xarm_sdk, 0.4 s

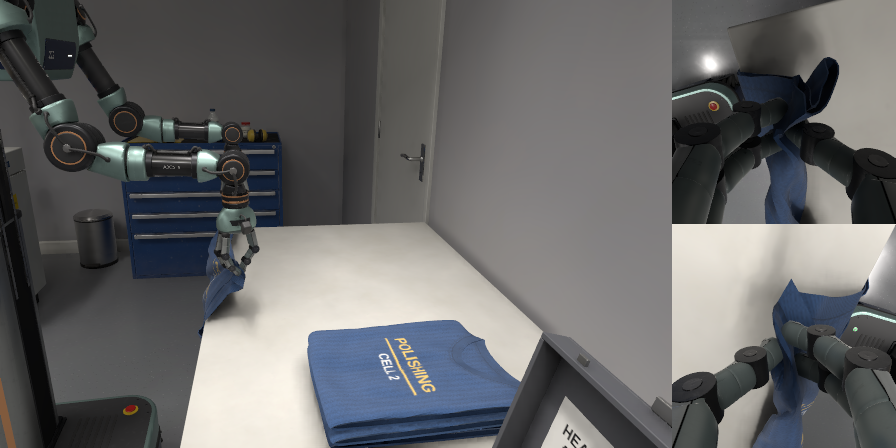R 524 -284 116, 0 0 -100, -94 -33 0, 0, tips 0 -8 146, 12 6 148, -12 12 146. L 524 285 117, 0 0 -100, 95 -32 0, 0, tips 0 8 145, 12 -5 147, -12 -5 146. Base. Camera 521 -1350 559, 20 93 -31, 98 -21 2
right.set_servo_cartesian([524.1, -284.3, 115.7, -179.8, 0.2, -70.9])
right.set_gripper_position(0)
right.move_thumb(0.0, -8.1, 145.9)
right.move_index(11.5, 6.3, 148.4)
right.move_middle(-11.5, 11.7, 145.6)
left.set_servo_cartesian([523.6, 284.7, 117.0, -179.8, -0.2, 71.2])
left.set_gripper_position(0)
left.move_thumb(0.0, 8.4, 145.3)
left.move_index(11.5, -5.2, 146.9)
left.move_middle(-11.5, -4.8, 146.3)
base.move(0.0, 0.0, 0.0)

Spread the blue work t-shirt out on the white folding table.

right.set_servo_cartesian([521.7, -282.1, 117.6, -179.7, 0.0, -70.9])
right.move_thumb(0.0, 20.6, 127.7)
right.move_index(11.5, -21.1, 133.5)
right.move_middle(-11.5, -7.1, 136.9)
left.set_servo_cartesian([521.1, 287.2, 117.3, -180.0, -0.1, 71.2])
left.move_thumb(0.0, -19.8, 127.7)
left.move_index(11.5, 18.1, 134.0)
left.move_middle(-11.5, 16.6, 134.3)
base.move(98.0, -5.0, 0.2)
